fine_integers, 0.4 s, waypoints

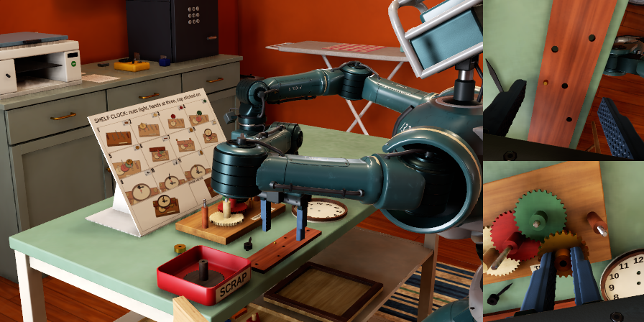R 511 -57 103, 0 1 -100, -15 -99 0, 17. L 361 92 47, 0 0 -100, -99 15 0, 76. Base. Camera -140 1253 604, 44 -85 -30, -89 -46 0
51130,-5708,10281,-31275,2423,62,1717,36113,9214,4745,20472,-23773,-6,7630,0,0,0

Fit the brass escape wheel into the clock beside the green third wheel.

51130,-5708,9981,-31274,2416,62,0,36109,9212,4749,20473,-23774,-4,7630,7,0,-4
